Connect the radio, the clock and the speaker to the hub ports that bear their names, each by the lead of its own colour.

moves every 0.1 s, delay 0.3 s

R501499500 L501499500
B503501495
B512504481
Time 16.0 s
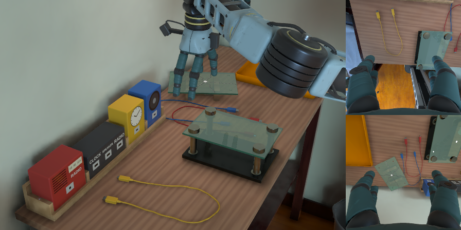C532 R545619589500600500455500411112t519434631i519566631m481566631r481434631e620576602 L513621492500600500545500589111t519566631i519434631m481434631r481566631e549578425

R501500500 L501500500 B524508462
B535512446
B542514436
B545514432
B543513435
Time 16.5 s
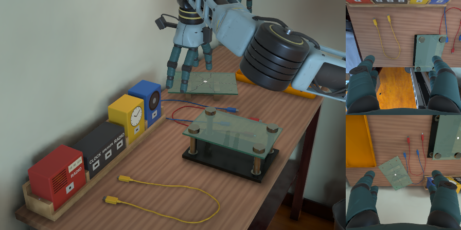C532 R547618596500600500449500414112t519434631i519566631m481566631r481434631e621576604 L508620502500600500551500586111t519566631i519434631m481434631r481566631e541578431

R505498499 B537511444
B527509458
B514505477
hold
hold
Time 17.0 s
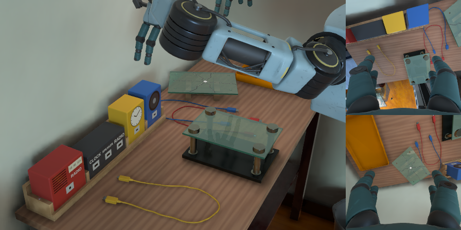C532 R549619622500600500432500427112t519434631i519566631m481566631r481434631e625576613 L490621539500600499568500573111t519566631i519434631m481434631r481566631e508578462

hold
hold
hold
hold
hold
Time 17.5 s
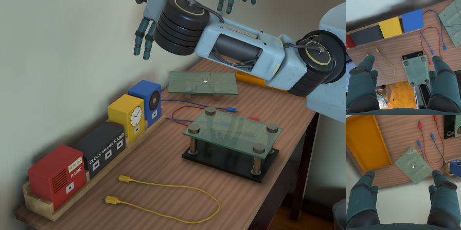C532 R551618624500600500430500429112t519434631i519566631m481566631r481434631e626576614 L491620542500600500570500571111t519566631i519434631m481434631r481566631e503578467

hold
hold
hold
hold
hold
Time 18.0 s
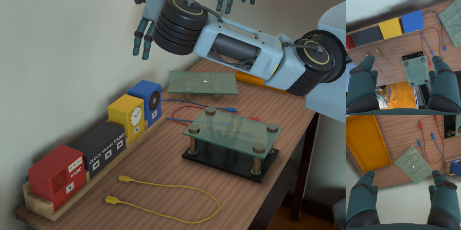C532 R551618624500600500430500429112t519434631i519566631m481566631r481434631e626576614 L490621542500600500570500571111t519566631i519434631m481434631r481566631e503578468

hold
hold
hold
hold
hold
R509501501 L500504497500493500500t500493500i500507500m500507500r500493500
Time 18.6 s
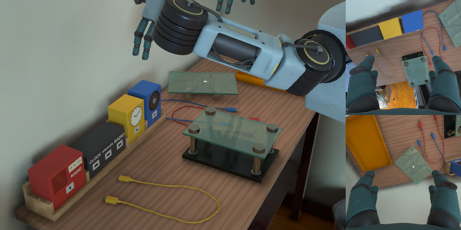C532 R551618624500600500430500429112t519434631i519566631m481566631r481434631e626576614 L490621542500600500570500571111t519566631i519434631m481434631r481566631e503578468

R520502502 L498509493500484500500t500488500i500512500m500512500r500488500
R537503504 L496518486500469500500t500488500i500512500m500512500r500488500
R551504505 L495524481500458500500t500489500i500511500m500511500r500489500
R561505506 L494528478500449501500t500489500i500511500m500511500r500489500
R566506507 L493530477500446501500t500489495i500511497m500511497r500489497
R567506507 L492531477500445500500t500489489i500511492m500511492r500489492e500510480
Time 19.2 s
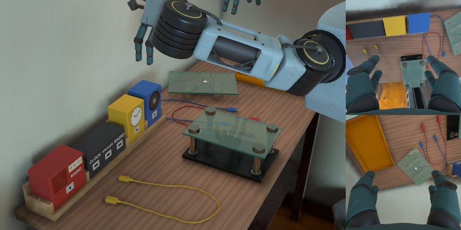C532 R558619625500600500430500429112t519434631i519566631m481566631r481434631e631576616 L489625540500600500553500585093t519554631i519445631m481445631r481555631e503579466

R568507508 L492532476500444500500t500483483i500513486m500513486r500487486e501510481
R568506507 L492532476500444500500t500486484i500516483m500516483r500484483e502509480
R568507507 L492532476499444500500t500489489i500513486m500513486r500487486
R568506507 L492531476499444500500t500492493i500510489m500510489r500490489
R567506507 L492532476499444500500t500492497i500508494m500508494r500491494
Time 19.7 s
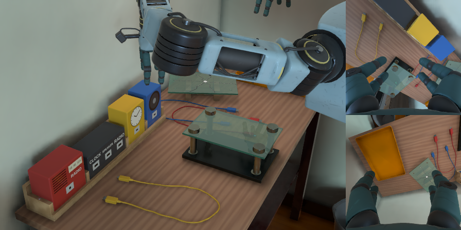C532 R585622629499600500430499429112t519434631i519566631m481566631r481434631e658581620 L485638530500600500476500597055t519534619i519462623m481462623r481538623e503584456

R566506507 L492532476499444501500t500497498i500507496m500507496r500493496
R562506507 L492532476499444501500t500497499i500503498m500503498r500497498
R551505505 L491532476499444501500i500501499m500501499r500499499
R538503504 L491531476500444500500t500497499i500503499m500503499r500497499
R522501502 L491532476500445500500t500500501i500501500m500501500r500499500
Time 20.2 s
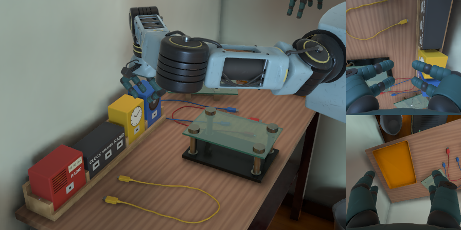C532 R613625633499600500430499429112t519434631i519566631m481566631r481434631e682591615 L482652520500600499412501548028t519522609i519477609m481477609r481523609e504590448

L491532476500444500500t500498499i500504498m500504498r500496498
L491532476499444500500t500500501i500501500m500501500r500500501
L491532476499444500500
R501500499 L492532476499444500500r500501501
L492533476500445500500
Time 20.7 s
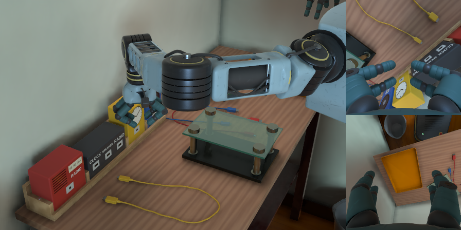C532 R625626634499600500430499429112t519434631i519566631m481566631r481434631e692598609 L478666510501600499405500468024t519520609i519480608m481480608r481520608e506596442

L492538476500450500500
L492543476500457500500
L494542482500472500500
L497534489
L499520496500496501500
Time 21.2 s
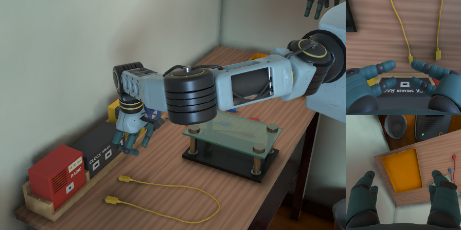C532 R625626634500600500430500429112t519434631i519566631m481566631r481434631e692598609 L474681500502600499456500410024t519520610i519480608m481480608r481521609e508600437

L501509499
hold
hold
hold
hold
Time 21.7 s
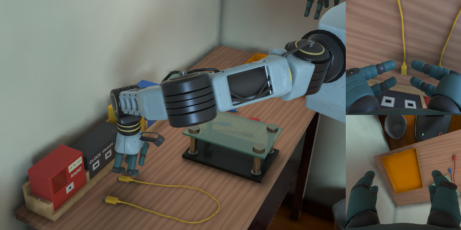C532 R625626634500600500430500429112t519434631i519566631m481566631r481434631e692598609 L473692497502600499473500404024t519520610i519480609m481480608r481521609e507603438

hold
R501499499 L501499499
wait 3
L501506499
L502513498
L502522497
L502525497e497509508
L502522499
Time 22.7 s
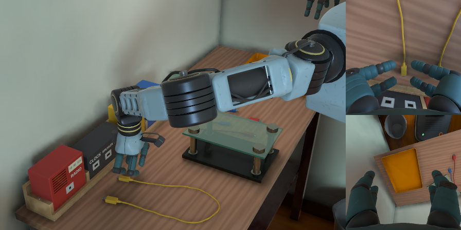C532 R625626634500600500430500429112t519434631i519566631m481566631r481434631e692598609 L473693497502600499473500404024t519520610i519480609m481480608r481521609e507603438

L501516499
L501509499
L501504499
hold
Lt500501500
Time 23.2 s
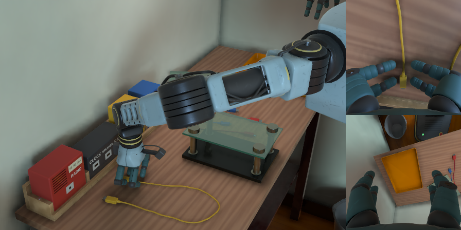C532 R625626634500600500430500429112t519434631i519566631m481566631r481434631e692598609 L474702496502600499473500404024t519520610i519480609m481480608r481521609e506606441

hold
Lt500495500i500504501m500504501r500496501
hold
Li500505501m500504501r500496501
Lt500495500i500505500m500505501r500495501
Lt500495500i500505500m500505500r500495500
Lt500495500i500505500m500505500r500495500
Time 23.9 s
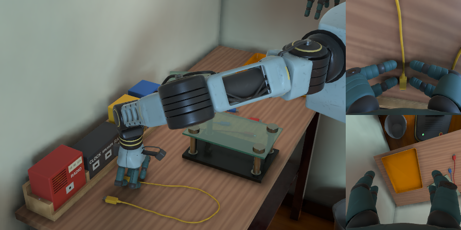C532 R625626634500600500430500429112t519434631i519566631m481566631r481434631e692598610 L474702496502600500473500404018t519517609i519482609m481482609r481518609e506606441

Lt500495500i500505500m500500501r500500501
Lt500495500i500505500m500499500r500501500
Lt500495500i500505500r500501500
Lt500495500i500505500
Lt500495500i500505500
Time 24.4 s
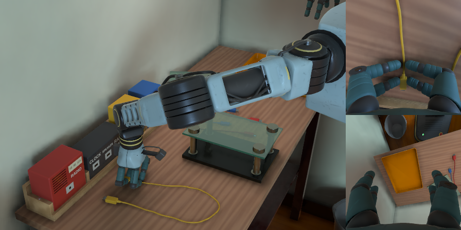C532 R625626634500600500430500429112t519434631i519566631m481566631r481434631e692598610 L474702496502600500473500404005t519510609i519489609m481487609r481514609e506606441

L500497499t500495500i500505500
L500492499t500498498i500503498m500502499r500498499
L500481499t500495496i500507495m500506497r500494497
L501472500t500493493i500512490m500510494r500489494
L501475499t500492493i500512490m500510494r500490494
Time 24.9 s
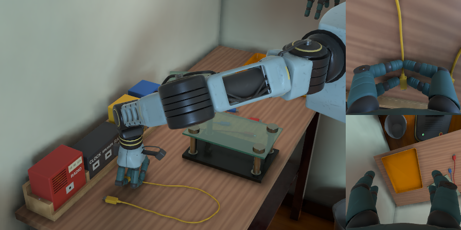C532 R625626634500600500430500429112t519434631i519566631m481566631r481434631e692598610 L474702496502600500473500404000t519505610i519492610m481485609r481515609e506606441

Li500512490
L501495499t500492494i500512491m500504498r500496498
hold
hold
hold
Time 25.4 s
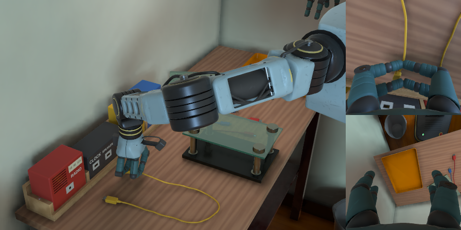C532 R625626634500600500430500429112t519434631i519566631m481566631r481434631e692598609 L474694496502600500473500404000t519505610i519493610m481494604r481506604e508604437

hold
hold
hold
hold
hold
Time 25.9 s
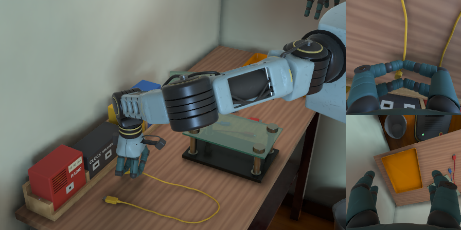C532 R625626634500600500430500429112t519434631i519566631m481566631r481434631e692598609 L474694496502600500473500404000t519505610i519493610m481494605r481506605e508604437

hold
L500507500
L500514500
L500520500
L501520499r500497498
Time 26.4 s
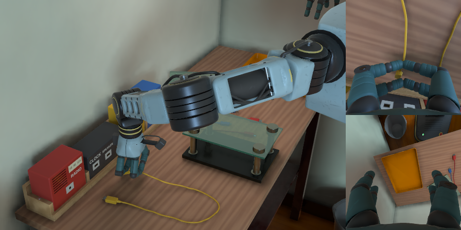C532 R625626634500600500430500429112t519434631i519566631m481566631r481434631e692598609 L474694496502600500473500404000t519505610i519493610m481494605r481506605e508604437

L501514499t500497496i500506494m500499500r500501500
Lt500508499i500495498m500492503r500509503
Lt500515499i500488499m500486504r500514504
Lt500514500i500486500m500486505
Li500490501m500486505
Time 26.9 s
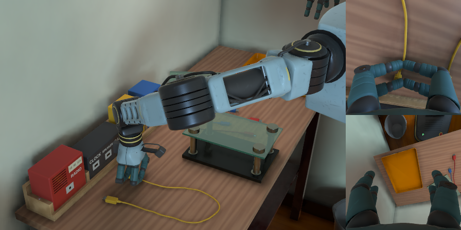C532 R625626634500600500430500429112t519434631i519566631m481566631r481434631e692598609 L474701496502600499473500404000t519505610i519493610m481494605r481506605e506606440

Lt500504500m500488504r500504501
Lm500489504
L501500500m500490505
L501492500m500491505
L501482499m500492506
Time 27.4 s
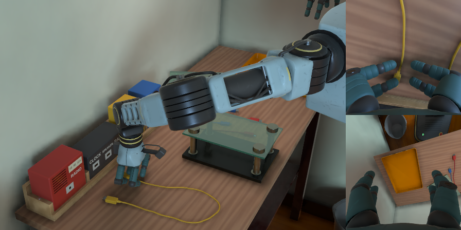C532 R625626634500600500430500429112t519434631i519566631m481566631r481434631e692598610 L474701496502600500473500404023t519520609i519480609m481482606r481519609e506606440

L500474499
L501472499m500503500
L501480499m500506498
Lm500507497
hold
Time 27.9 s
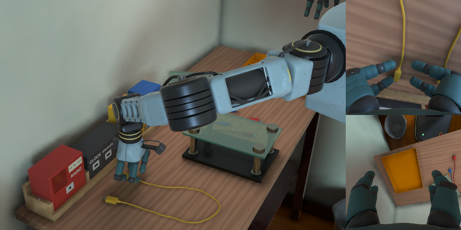C532 R625626634500600500430500429112t519434631i519566631m481566631r481434631e692598610 L473696496502600500473500404024t519521609i519480609m481473612r481520609e507605438

hold
hold
L502503501500505500500
L502508502500510500500
L502516504500517500500
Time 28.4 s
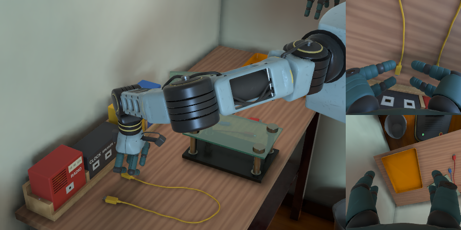C532 R625626634500600500430500429112t519434631i519566631m481566631r481434631e692598610 L473691496502600500473500404024t519521609i519480609m481479609r481520609e508604436

L502522505500521500500
L502522504500517500500
L502520502500510500500
L502515500
L501511499t500495500i500505500m500505500r500495500
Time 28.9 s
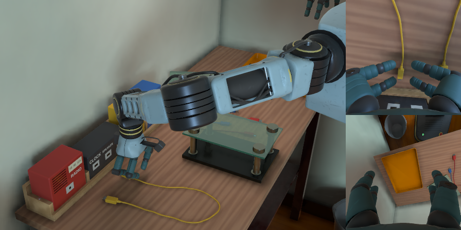C532 R625626634500600500430500429112t519434631i519566631m481566631r481434631e692598609 L474696497502600499458500409024t519521609i519480609m481479609r481520609e507605439

L501506499
Lt500495500i500505500m500505500r500495500e499498502
L501501499t500495500i500505500m500505500r500495500
Lt500495500i500505500m500504500r500496500
R501500499 Lt500495500i500505500m500504501r500496501
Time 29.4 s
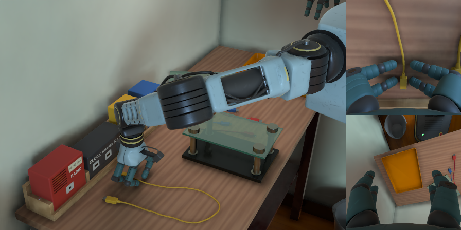C532 R625626634500600500430500429112t519434631i519566631m481566631r481434631e692598609 L474702498502600499450500413018t519517609i519483609m481482609r481517609e505607442

Lt500495500i500505500m500499501r500501501
Lt500495500i500505500
Lt500495500i500505500
Lt500495500i500505500m500499500r500501500
Lt500495500i500505500
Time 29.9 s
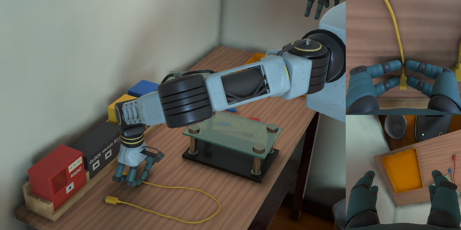C532 R625626634500600500430500429112t519434631i519566631m481566631r481434631e692598609 L474702498502600499450500413004t519510609i519489609m481486609r481513609e505606442

Lt500495499i500506499
Lt500498498i500504497m500503499r500497499
Lt500495496i500508494m500508496r500492496
Lt500493493i500511490m500511493r500489493
Li500512491m500511493r500490493
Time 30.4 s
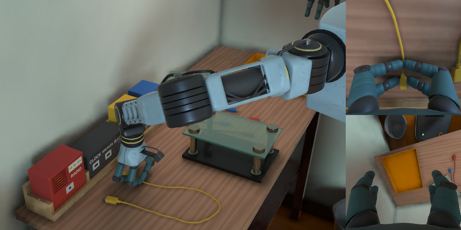C532 R625626634500600500430500429112t519434631i519566631m481566631r481434631e692598609 L474702498502600499450500413000t519506610i519492610m481485609r481514609e505606442

L500500499
L500496499i500511492r500491494
L500491499
L501480499
L501472499
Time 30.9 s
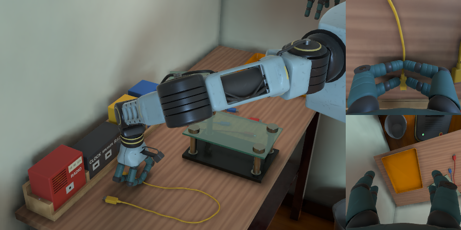C532 R625626634500600500430500429112t519434631i519566631m481566631r481434631e692598609 L474702498502600499450500413000t519505609i519493609m481487608r481512608e505606442

L501476500
L501486500
hold
hold
hold
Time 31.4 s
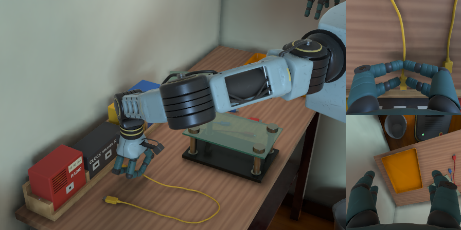C532 R625626634500600500430500429112t519434631i519566631m481566631r481434631e692598609 L474695498502600499450500413000t519505609i519493609m481487608r481512608e507605439

hold
L505491502
L510483506
L521474518500501501500
L529473531500502502500
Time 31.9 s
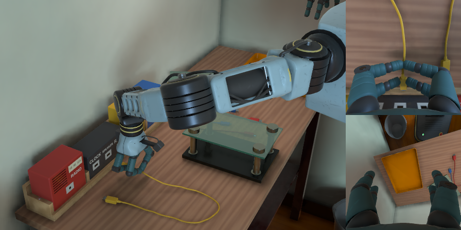C532 R625626634500600500430500429112t519434631i519566631m481566631r481434631e692598609 L474694498502600499450500413000t519505609i519493609m481487608r481512608e507604439

L536478545500503502500e489493521
L538486552500503502500e484493534
L535493552500503502500e485493540
L531497547e487494539
L524499537
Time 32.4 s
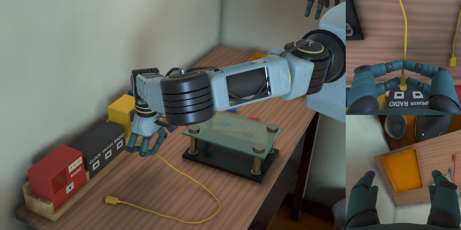C532 R625626634500600500430500429112t519434631i519566631m481566631r481434631e692598609 L483685507500600499449499414000t519505609i519493609m481487608r481512608e506603440

L518499527
L511499516
hold
hold
hold
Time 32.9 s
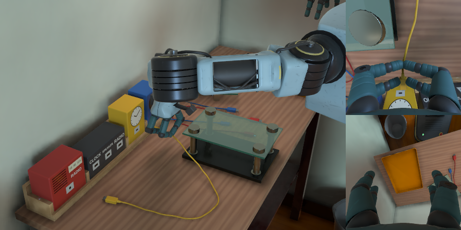C532 R625626634500600500430500429112t519434631i519566631m481566631r481434631e692599609 L495683527498600498446497416000t519505609i519493609m481487608r481512608e501601455

L500500499
hold
hold
L500500499
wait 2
L497503501m500509494
L493506503
L488510507
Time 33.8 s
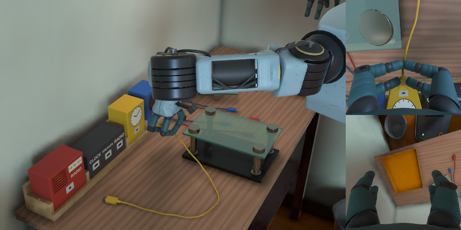C532 R625626634500600500430500429112t519434631i519566631m481566631r481434631e692599609 L496683528498600499446498416000t519505609i519493609m481487608r481512608e500601457

L484513509501500501500
L482515510
L483514510
L485512509
L488510507
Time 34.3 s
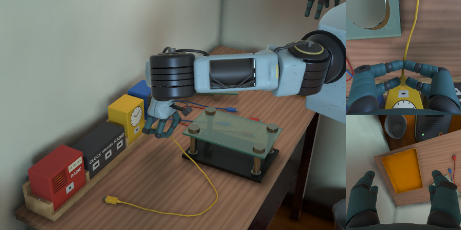C532 R625626634500600500430500429112t519434631i519566631m481566631r481434631e692598609 L491687531498600499446498416000t519505609i519493609m481487608r481512608e500602460

L493506504
hold
hold
hold
hold
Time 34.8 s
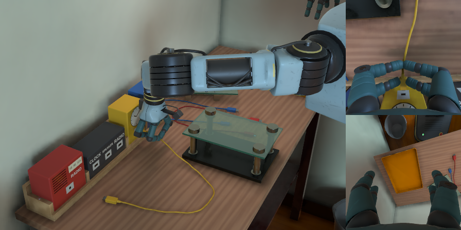C532 R625626634500600500430500429112t519434631i519566631m481566631r481434631e692599609 L486692534498600499447498416000t519505609i519493609m481487608r481512608e499604466

hold
L498499501
L496499503500499499500
L494499504
L494499503
L494499502
L495499502
hold
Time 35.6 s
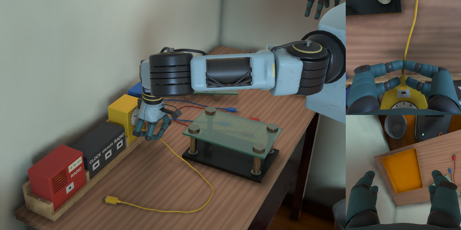C532 R625626634500600500430500429112t519434631i519566631m481566631r481434631e692599609 L485692535498600499447498415000t519505609i519493609m481487608r481512608e499604467

hold
hold
hold
Lt500496497i500507494m500508496r500493496
Lt500502499i500501498m500504499r500496499
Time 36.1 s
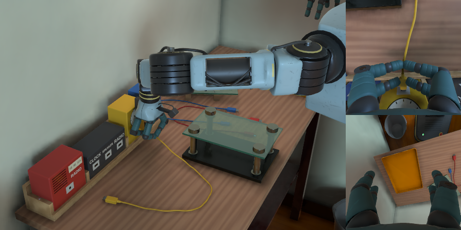C532 R626626634500600500430500429112t519434631i519566631m481566631r481434631e692599609 L483692536499600499447499415000t519505609i519493609m481487608r481512608e499605468

Lt500505500i500496500m500502501r500499501
Lt500506501i500495500
hold
Lt500502500i500498500m500503499r500497499
Lm500504498
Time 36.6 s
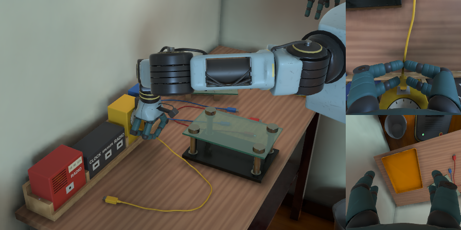C532 R626626634500600500430500429112t519434631i519566631m481566631r481434631e692598609 L483692536498600499447499415001t519509609i519492609m481487610r481513610e499605468

hold
Lr500496499
Lm500505497r500496498
Lr500495498
Lr500495497
Lm500505497
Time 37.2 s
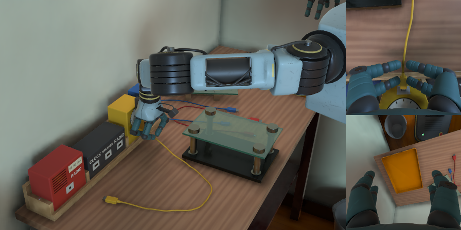C532 R625626634500600500430500429112t519434631i519566631m481566631r481434631e692598609 L483692536498600499447499415006t519512609i519489609m481487610r481513610e499605468

L498500500m500506496
L496500501r500494496
L494500503
L493500503m500506496
L493500504m500507496r500494496
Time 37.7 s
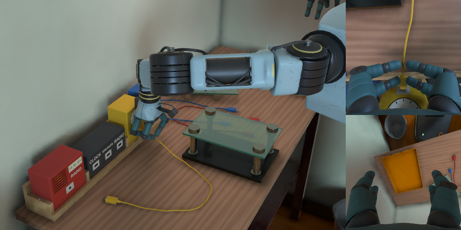C532 R625626634500600500430500429112t519434631i519566631m481566631r481434631e692598609 L483692536498600499447499415006t519512609i519489609m481487610r481513610e499605468

L493500503r500494496
Lm500502499r500498499
hold
hold
hold
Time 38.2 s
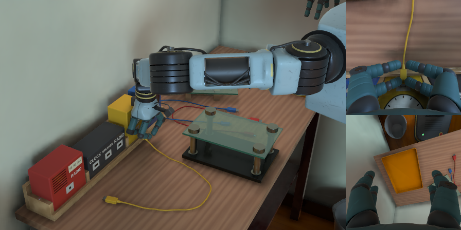C532 R625626634500600500430500429112t519434631i519566631m481566631r481434631e692598609 L480692538499600499447499415006t519512609i519489609m481490609r481510609e499605470

Lm500501499
Lr500499499
L504499496
L508499492
L511500484500499500500
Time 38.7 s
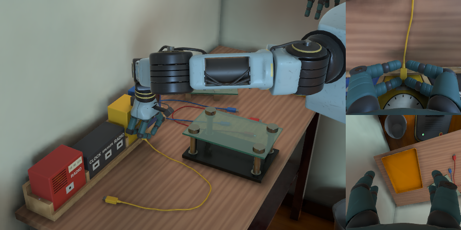C532 R625626634500600500430500429112t519434631i519566631m481566631r481434631e692599609 L480692538498600499447499415006t519512609i519489609m481490609r481510609e499605470

L511501477
L507501473501498499500m500500499
L502502471r500499500
L498506472m500500499r500500501
L496511474500499499500m500500501r500501500
